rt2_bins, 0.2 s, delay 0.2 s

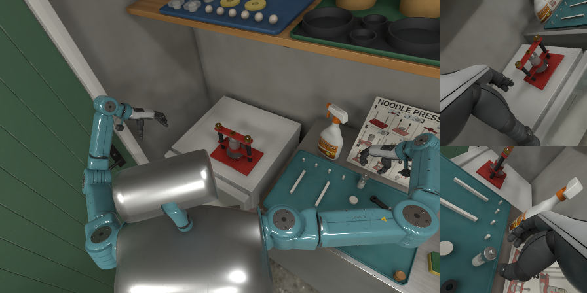R 329 -643 130, 0 0 -100, 82 57 0, 43, tips 15 18 124, 24 76 125, 6 76 125. L 552 198 271, 0 0 -100, -50 86 0, 96, tips 15 12 123, 21 -106 124, 4 -106 125. Base. Camera -199 -162 986, 65 8 -76, -5 -99 -15

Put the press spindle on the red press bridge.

0 127 130 125 128 128 128 140 128 128 128 128 128 128 128 128 128 128 128 128 128 128 128 0 128 128 128 128 128 128 128 128 128 128 128 128
